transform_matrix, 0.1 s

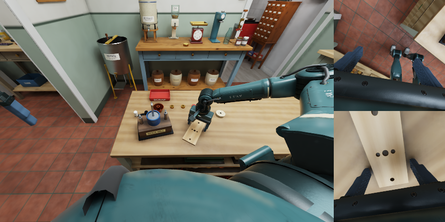R 391 -340 15, 0 0 -100, 81 58 0, 86. L 421 292 300, 0 0 -100, 0 -100 0, 110. Base. Head -23 46. Camera 104 -31 531, 64 -27 -72, -39 -92 0
right matrix: -0.585 0.811 0.003 0.391 0.811 0.585 0.000 -0.340 -0.002 0.002 -1.000 0.015; gripper: 0.086
left matrix: 1.000 0.001 0.000 0.421 0.001 -1.000 0.000 0.292 0.000 0.000 -1.000 0.300; gripper: 0.110
base: 0.000 0.000 0.000
head: -0.398 0.799

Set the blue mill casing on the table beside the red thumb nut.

right matrix: -0.570 0.822 0.001 0.392 0.821 0.570 0.006 -0.340 0.005 0.004 -1.000 0.020
head: -0.397 0.798
